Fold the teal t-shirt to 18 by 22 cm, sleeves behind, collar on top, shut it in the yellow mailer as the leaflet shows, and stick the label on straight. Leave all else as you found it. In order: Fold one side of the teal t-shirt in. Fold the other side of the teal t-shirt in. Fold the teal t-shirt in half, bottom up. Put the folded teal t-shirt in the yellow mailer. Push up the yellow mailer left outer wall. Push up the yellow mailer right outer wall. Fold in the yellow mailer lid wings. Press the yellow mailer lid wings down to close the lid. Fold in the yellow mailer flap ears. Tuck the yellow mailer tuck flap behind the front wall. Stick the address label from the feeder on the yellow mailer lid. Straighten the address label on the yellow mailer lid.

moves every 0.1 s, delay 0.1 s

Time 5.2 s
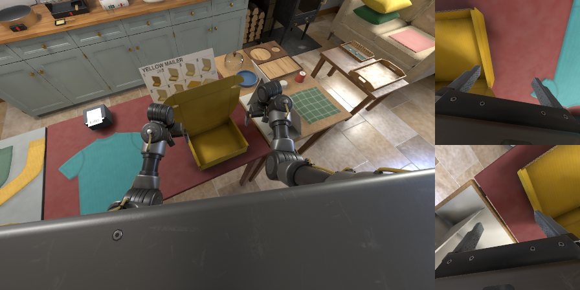C562 R551672372500600500401500487110e555628297 L448671343499600500401499487110e441635268 E493562

hold
E509499
E532496
E565492
E598487
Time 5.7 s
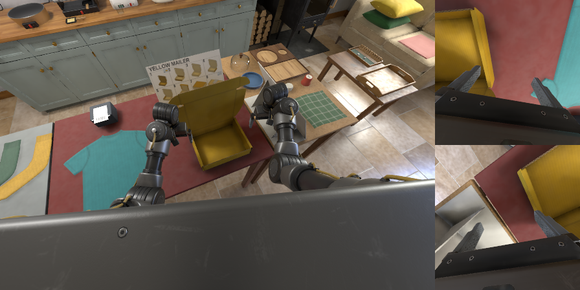C562 R561672368500600500400500494110e560628293 L456671346499600500400499494110e443635272 E497562

E623484
E637482
E638483
E624484
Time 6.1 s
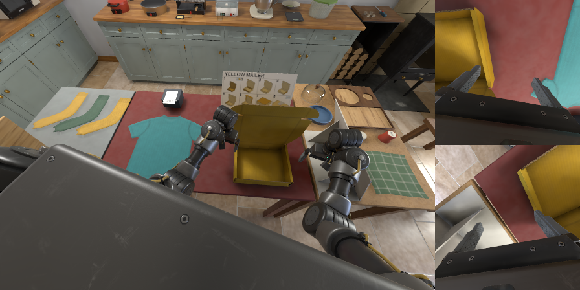C557 R625673310500600500414500550110e582629249 L525672350500600501414499551110e474636295 E530557

E596488
E559492
hold
hold
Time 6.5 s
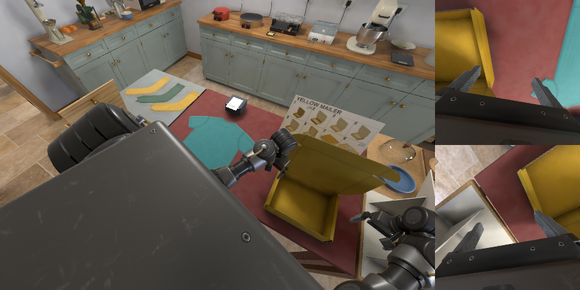C555 R643674266500600500434500575110e583630221 L561673336500600501434499575110e495637300 E549555

hold
hold
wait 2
R493500498501500498490 L495500497501500499490
R486500495503500497480 L489501493503500497480
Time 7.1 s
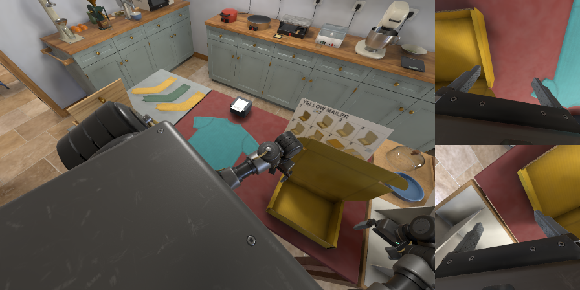C555 R644674263500600500435500576110e583630220 L563673334500600501436499577110e496637300 E550555

R479500493504500495500 L484501489504500495500
R476499492505500494476 L481500487504500495485
R472500492505500494500 L480501487504500494500
R472501491506500494490 L479502487505500494490
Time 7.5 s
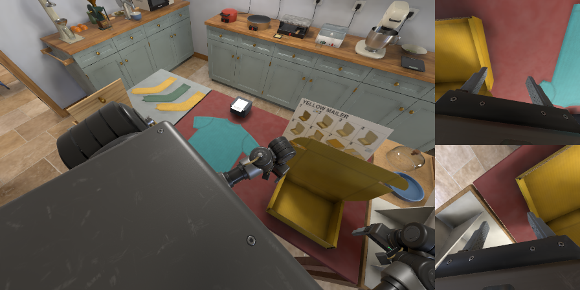C555 R635674261508600506435500576079e569637214 L557673330506600506436499577079e484641295 E550555

R471501491506500493500 L478502486505500494500
R470500490506500493490 L478501485505499494489
R470500490506500493500 L478501485505499493500
R471500491506500493490 L478501486505500494490
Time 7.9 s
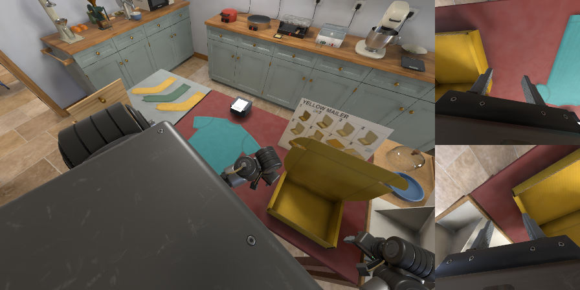C555 R624674257516598514436500576059e556641207 L549674324514598513436500577058e471644292 E550555

R473500491505500494500 L480501487505500494500
R476501492505500495489 L482501488504500495490
R479501493504500495500 L485501489503500495500
R482500495503500496500 L487501490503500496500
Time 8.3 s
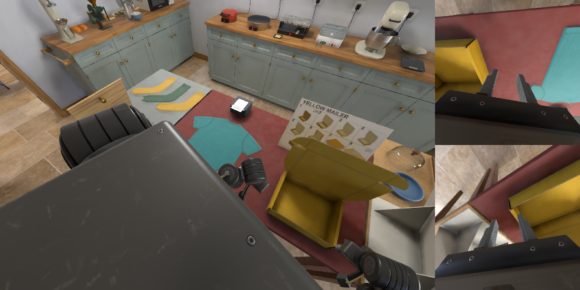C555 R613674253525595521436500577038e545644195 L541674319523595519435500576038e455644295 E550555

R490500496502500498500 L492500494
hold
R500501501
hold
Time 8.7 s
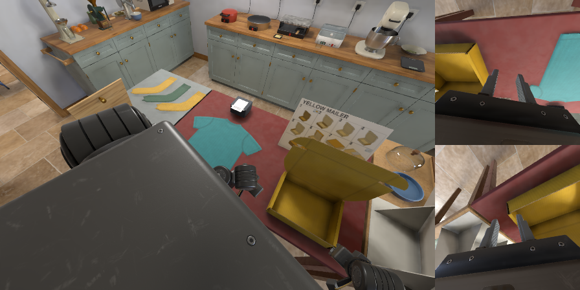C555 R608674252529593524436500577038e543644187 L537674316526594522435500576038e448642299 E550555

hold
E492501
E470503
E437507
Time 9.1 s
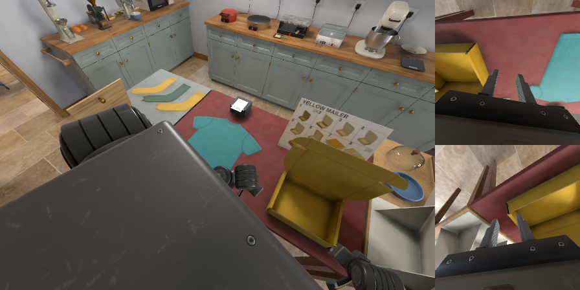C555 R608674253528593524435500576038e543644187 L536674316526594522435500576038e448643299 E550555

E403510
E378512
E368513
E375513
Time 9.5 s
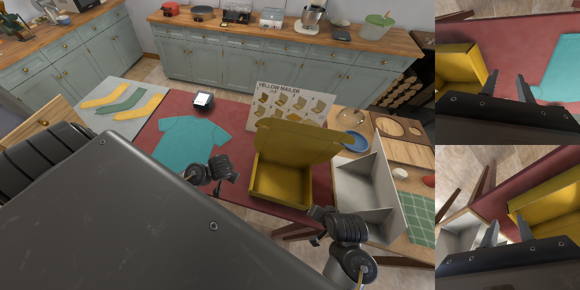C557 R591673295516593534410500543038e558644209 L499673325515594531410500543038e425642272 E526557

E397510
E432507
hold
hold
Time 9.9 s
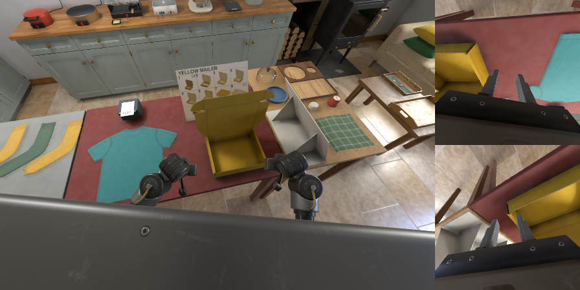C559 R557673328501593537400500503038e562643235 L462673317501594534400500503038e416641239 E502560

hold
hold
hold
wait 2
B500500502
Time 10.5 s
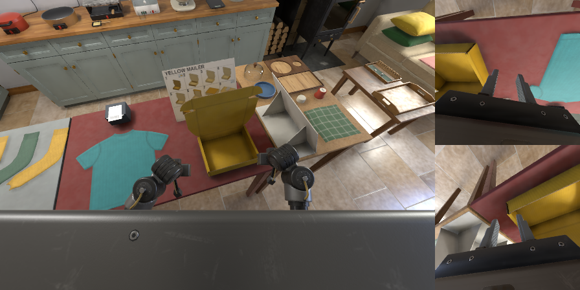C560 R555673329500593537400500500038e562643237 L460673316500594534400500500038e416641237 E500560

B500500508
B500500515
L500500500 B500500522
B500500529
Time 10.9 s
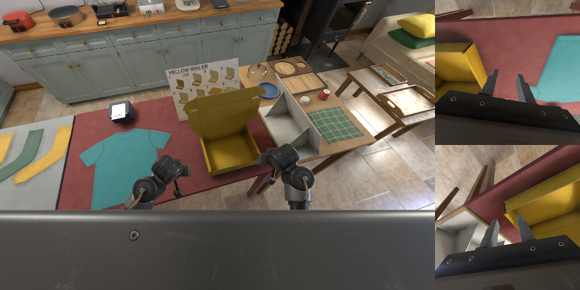C560 R554673329500593537400500500038e562643237 L460673316500594534400500500038e415641237 E500560

L499500500 B500500536
R499500500 B500500543
B500500548
B500500554
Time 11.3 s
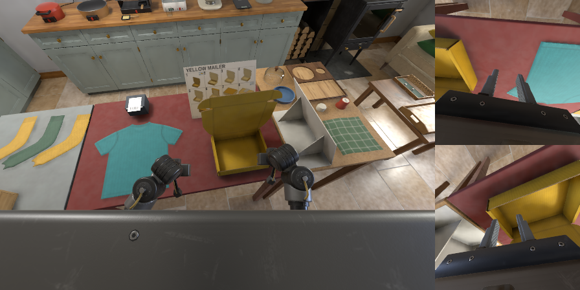C560 R554673329500593537400500500038e562643237 L459673316500594534400500500038e416641237 E500560

B500500559
B500500564
R499500500500499500500 L499500499 B500500569
B500500574
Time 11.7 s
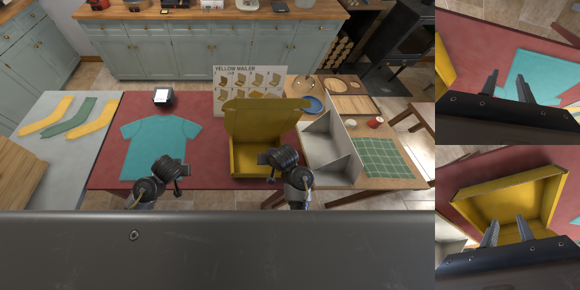C560 R554673329500593537400500499038e562643237 L459673316500594534400500500038e415641237 E500560

B500500577
R500499500 B500500579
B500500581
B500500584
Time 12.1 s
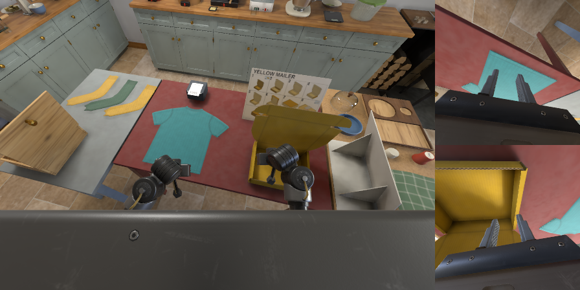C560 R554672329500593537400500499038e562643235 L459673316500594534400500500038e416641239 E500560

R500500500 B500500586
B500500585
B500500585
B500500585
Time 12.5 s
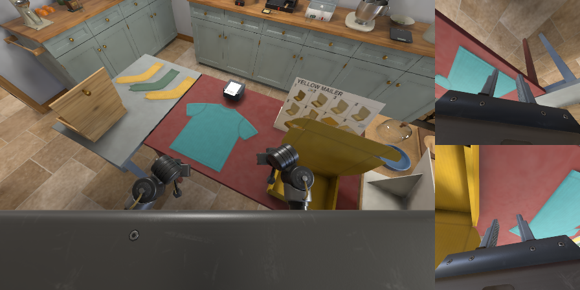C560 R554672329500593537400500499038e562643237 L459673316500594534400500500038e416641236 E500560

B500500584
B500500583
B500500579
B500500576
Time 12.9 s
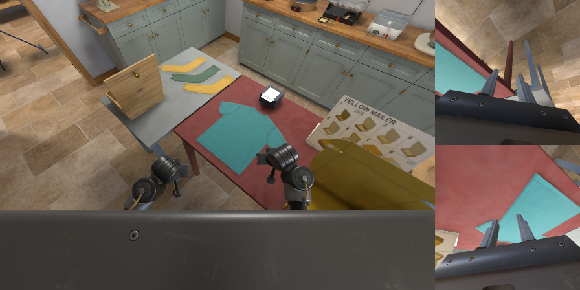C560 R554672329500593537400500499038e562643236 L459673316500594534400500500038e416641239 E500560

B500500573
B500500568
B500500564
B500500559
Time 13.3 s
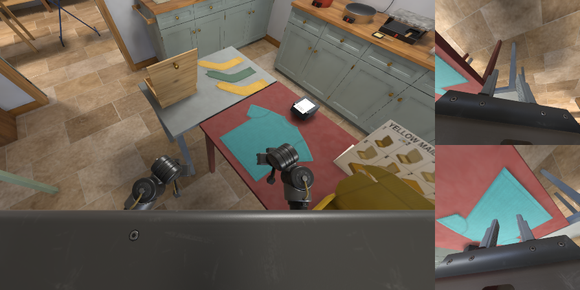C560 R554672329500593537400500499038e562643236 L459673316500594534400500500038e416641238 E500560

R501500499 B500500555
L501500500 B500500548
B500500542
B500500536
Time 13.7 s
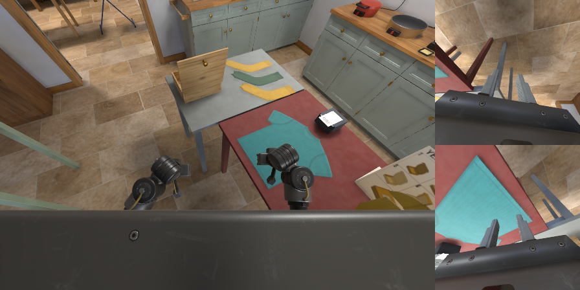C560 R554672329500593537400500499038e562643236 L460673316500594534400500500038e416641238 E500560

B500500529
B500500522
R501500500 B500500516
R501500500500501500500 L501500501 B500500508
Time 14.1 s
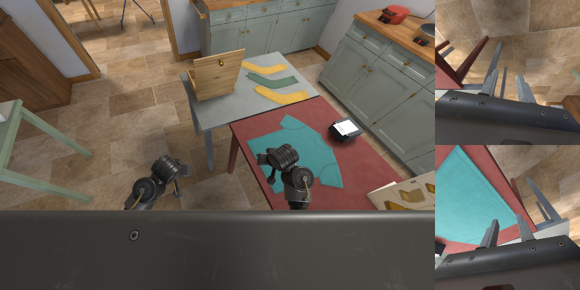C560 R554672329500593537400500499038e562643237 L459673316500594534400500500038e416641237 E500560

hold
R501500500
hold
hold
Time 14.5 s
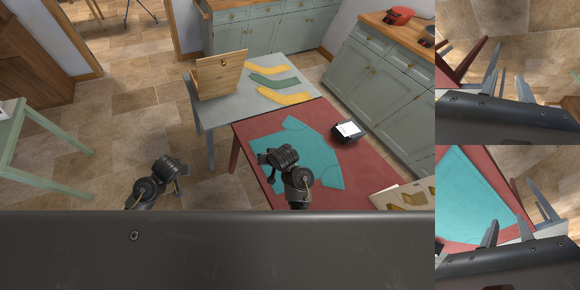C560 R555673329500593537400500500038e562643237 L460673316500594534400500500038e415641237 E500560

hold
B502500500
B510500500
B521500500
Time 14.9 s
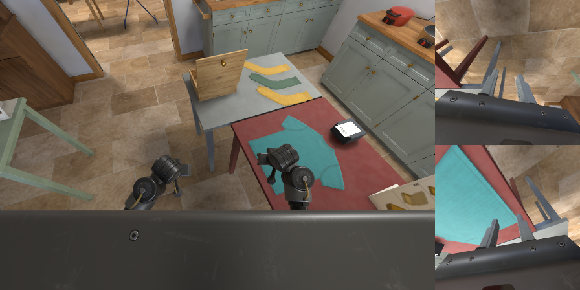C560 R555672330500593537400500500038e562643237 L460673316500594534400500500038e416641237 E500560

B532500500
B541500500
B550500500
B556500500
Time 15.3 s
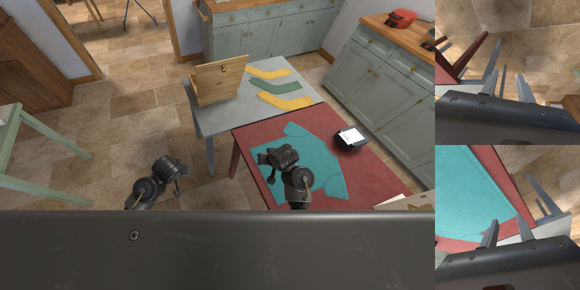C560 R555672329500593537400500500038e562643235 L460673316500594534400500500038e415641235 E500560

B562500500
B566500500
B568500500
B568500500
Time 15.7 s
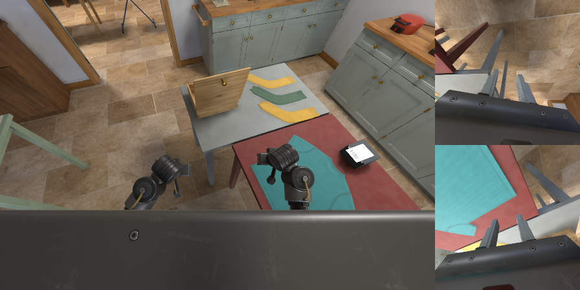C560 R555672329500593537400500500038e562643238 L460673316500594534400500500038e416641237 E500560

B565500500
B561500500
B555500500
B548500500
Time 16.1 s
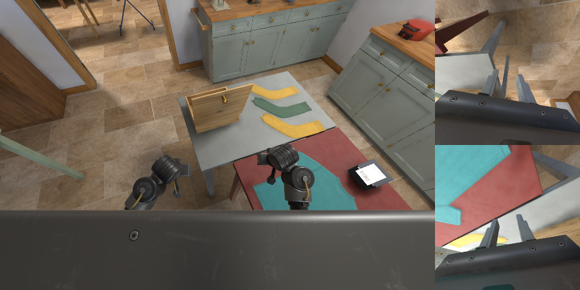C560 R555673329500593537400500500038e562643234 L460673316500594534400500500038e416641233 E500560

B541500500
B532500500
B521500500
hold
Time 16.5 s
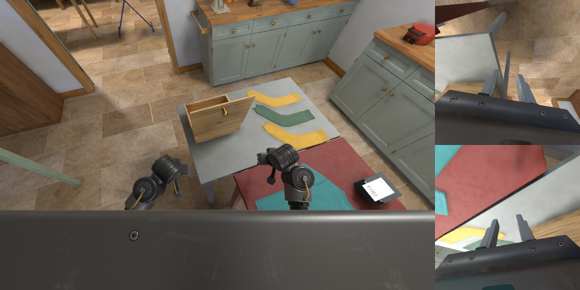C560 R555673329500593537400500500038e562643235 L460673316500594534400500500038e416641235 E500560

B501500496
B499500486
B500500472
R501501501 L501500502 B500500460
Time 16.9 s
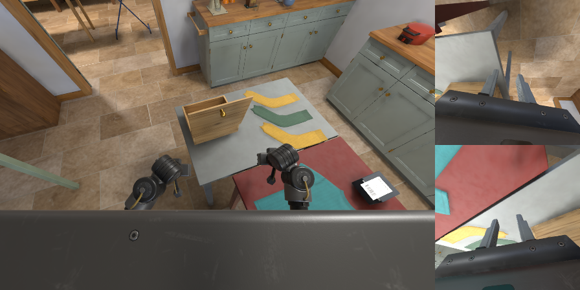C560 R555672330500593537400500500038e562643239 L460673317500594534400500500038e416641237 E500560

B500500450
B500500441
R501499498 L501500499 B500500433
R501499498 B500500427
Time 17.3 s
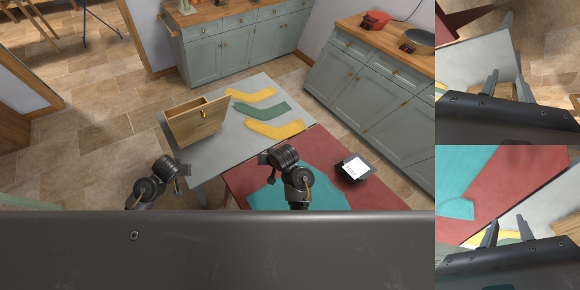C560 R555673329500593537400500500038e562643238 L460673316500594534400500500038e415641235 E500560

B500500423
R501500501 B500500422
B500500422
B500500425
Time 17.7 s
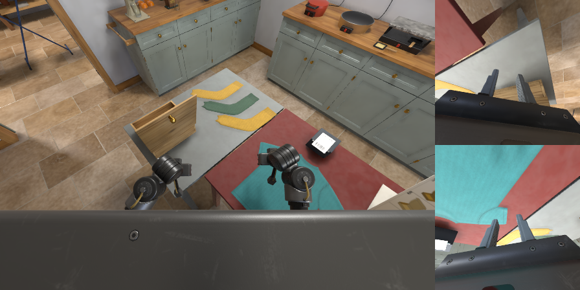C560 R555673329500593537400500500038e561643238 L460673316500594534400500500038e415641235 E500560

B500500429
B500500436
R499500500 B500500444
B500500453
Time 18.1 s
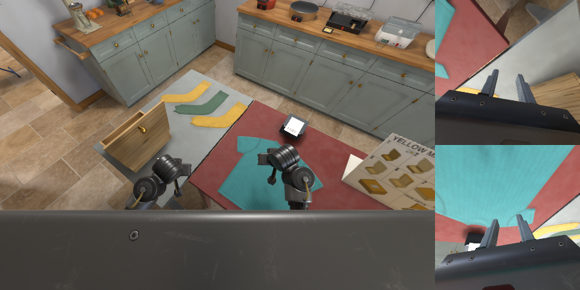C560 R555672329500593537400500500038e561643237 L460673316500594534400500500038e415641237 E500560

B500500464
B500500476
R499500500 L499499499 B500500489
R498500501
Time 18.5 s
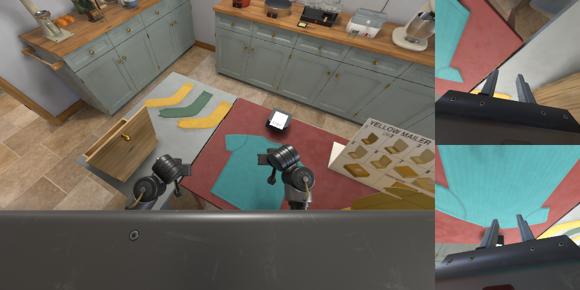C560 R555673329500593537400500500038e562643237 L460673316500594534400500500038e415641237 E500560

hold
hold
L500500500
hold
hold
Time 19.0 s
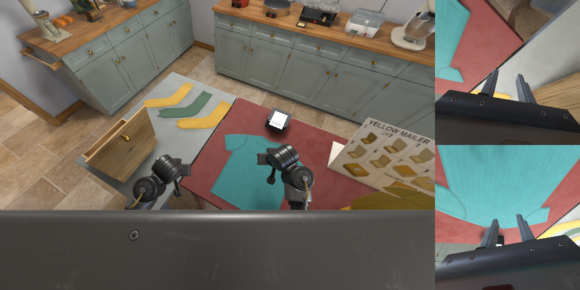C560 R555673329500593537400500500038e562643237 L460673316500594534400500500038e416641237 E500560

R494503507 L505503498499502500500
R488507514499501500500 L511507496497504501500
R485511519498502500500 L515511494496506501500
R483512523498502500500 L518513494495507501500
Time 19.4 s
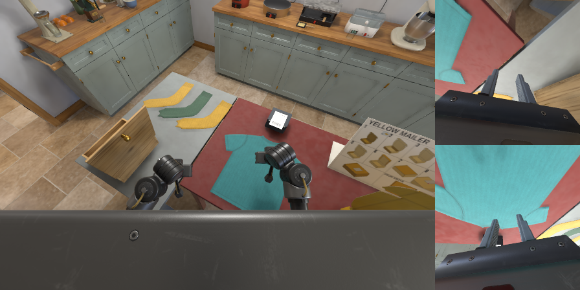C560 R552674333501593536400500501038e568643244 L463675315500595532400499503038e418642238 E500560

R480513526498502501500 L520514492495507501500
R478514527498502501500 L521514491494508502497
R476515528498502501500 L522515490494509501500
R475516530498503500500 L523516490494509501500
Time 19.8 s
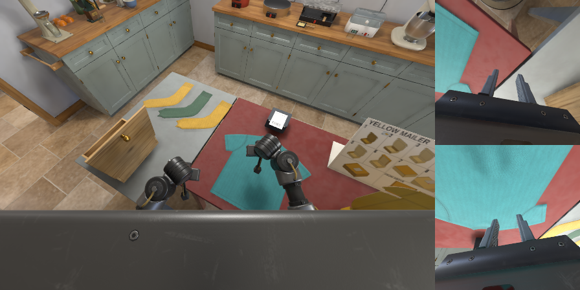C560 R544680342501594534400500504038e572641255 L469680312501597525401498513038e422642238 E500560

R475516531498503500500 L524516490494509501500
R476516531498503500500 L524516491494509502500
R475516530498502501500 L525516490493510502500
R475515530498502501500 L524516490493510501500
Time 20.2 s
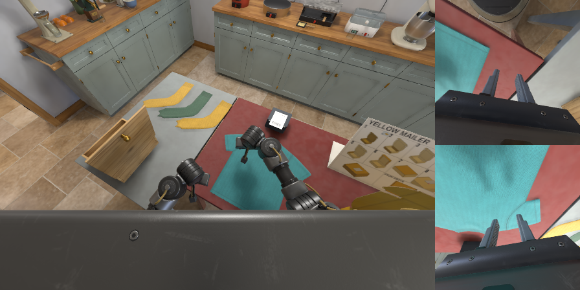C560 R534686355503595531400500508038e571637272 L479686308502599516403498526035e430643240 E500560

R475514529499502501500 L522515490494509501500
R477514528499503500500 L521515490494508501500
R479513525498502500500 L520514491495508501500
R480512523498502501500 L518512493495507501497
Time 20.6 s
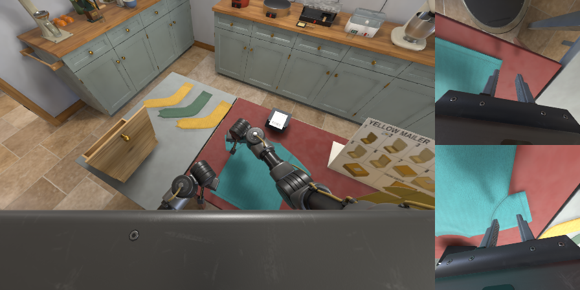C560 R523694368504596528401500512038e560628290 L490694304501600506408499540035e439643243 E500560

R482511520 L515510494496506501500
R486508517499501500500 L513508494497505501500
R492504510 L508505496498503500500
hold
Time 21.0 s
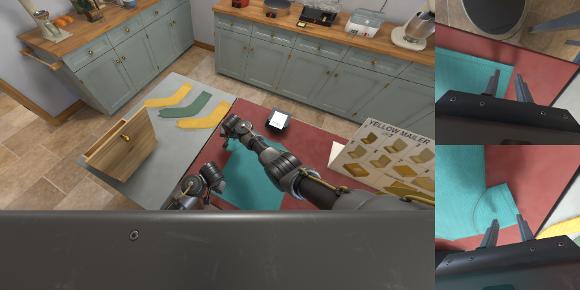C560 R517698376504597525401500514038e552621298 L495698301500600501412499547032e443642245 E500560

hold
hold
hold
hold
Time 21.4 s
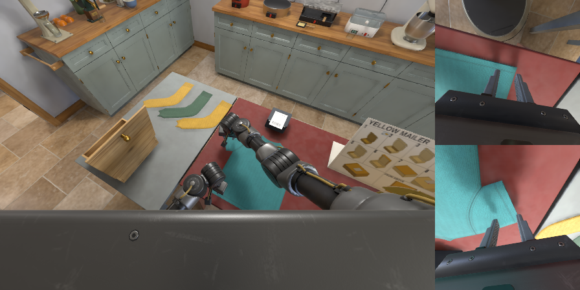C560 R516698377504597525401500514038e551620299 L496698301500600500412500548032e443642245 E500560

hold
R501503500 L500503500
R502506500500501500500 L500506500
R503508500 L500509500
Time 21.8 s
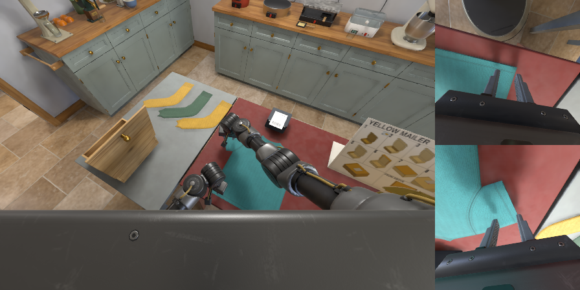C560 R517699377504597525401500514038e551620299 L496699301500600500412500547032e443642245 E500560

R503509500 L500510500
R503509500 L500509500
R503507500 L501507500
R502504500 L501504500
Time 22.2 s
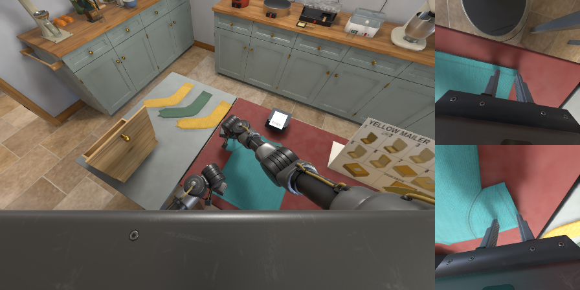C560 R518702377504597525401500515038e550619300 L496702301500600500412500548032e443642246 E500560

hold
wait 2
R500500500
R500501501 L500501500
R500502501 L500503500
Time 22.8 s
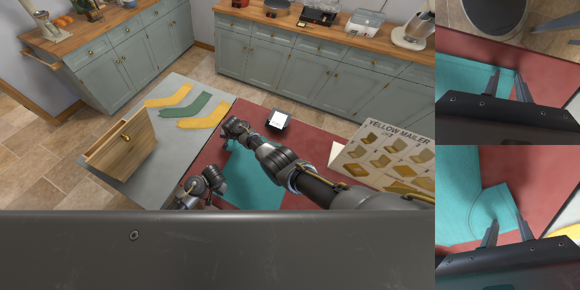C560 R518703377504597525401500515038e550619300 L496703301500600500412500548032e443642246 E500560

R500503501 L500503500
R500503500 L500503500
R500503500501500500497 L500502500
R500503500501500500496 L500503500
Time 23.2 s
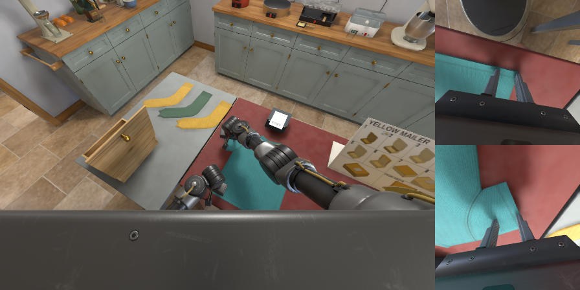C560 R518704377504597525401500515038e549618301 L496705301500600500412500548032e442642246 E500560

R500503501500500500490 L500503500
R500503500499500500503 L500503501
hold
hold
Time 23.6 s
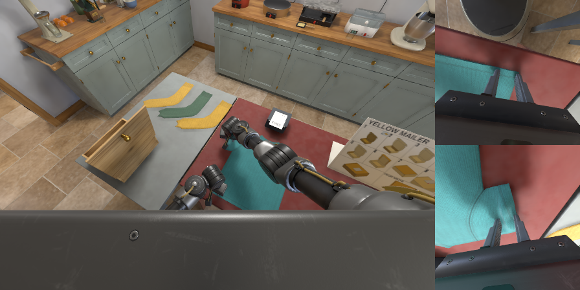C560 R518705378504597526401500515027e548617302 L496705302500600500412500548032e443642247 E500560

R501503500500500500500 L500503500500500501500
hold
hold
hold
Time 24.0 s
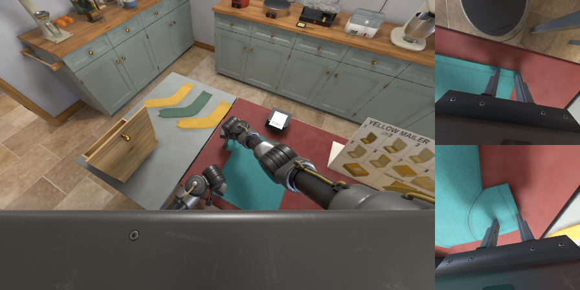C560 R518704378504596526401500515037e548618302 L496705302500600500412500548032e442642247 E500560

hold
R501503500500500500495 L500503500500500500496
R502503500 L501503500
R503503499500500500494 L502503499500500500492
R504503499
R505503499499500500496 L502502499500500501496
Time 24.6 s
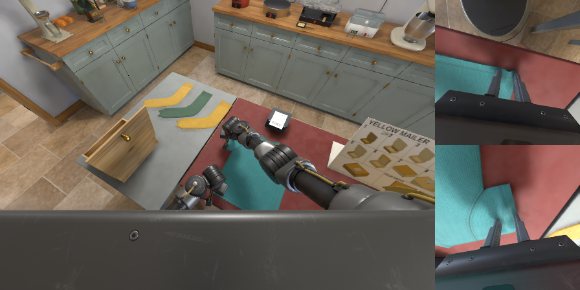C560 R518704378504596526401500515027e549618302 L497705301500600500412500548024e443642247 E500560

R505504499 L502503499
R505504499500500500495 L502503499500500500496
R505503499 L502503498
R505504499500500499496 L502503498500500500496
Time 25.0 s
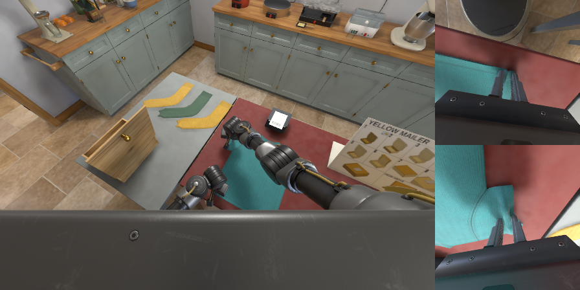C560 R520704378503596526401499515018e550619301 L497705301500600500412500548016e443642248 E500560

R505504499 L503503498
R504504499499500500495 L502502499500500501497
R505503499 L503503498
R505504499499500500497 L502503499500500500497
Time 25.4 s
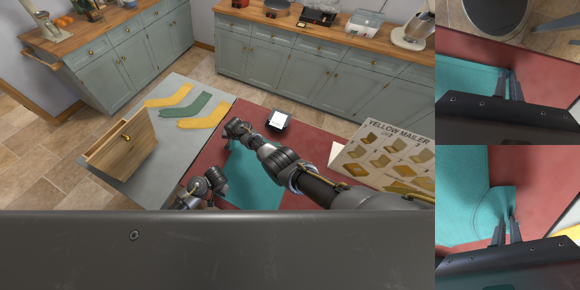C560 R521704377503596526401499515009e552619301 L498705301499600500412499547008e443642248 E500560

hold
R503503499 L501503499
hold
R503504499
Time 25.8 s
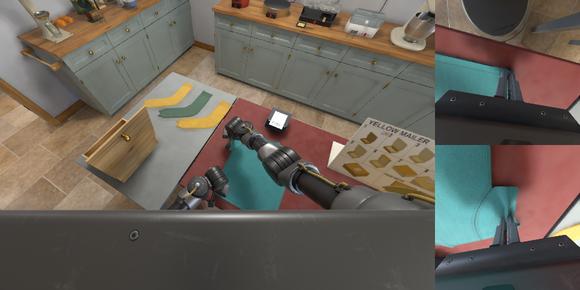C560 R522704377503597526401499515004e552620300 L499705300500600501412500547004e443642248 E500560

L501502499499500500490
hold
R502504499 L500503499
L500503500
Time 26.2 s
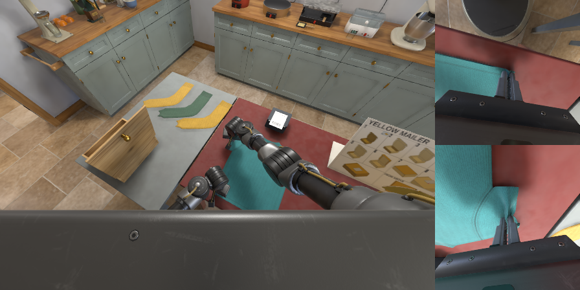C560 R522704377503597526401499515004e552620300 L499705300500600500412500547003e444642248 E500560

hold
hold
hold
hold
hold
R502503499
hold
R502504499
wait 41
R502498499500501501500 L500500499501500501500
R503491499500502502500 L501497499502500501500
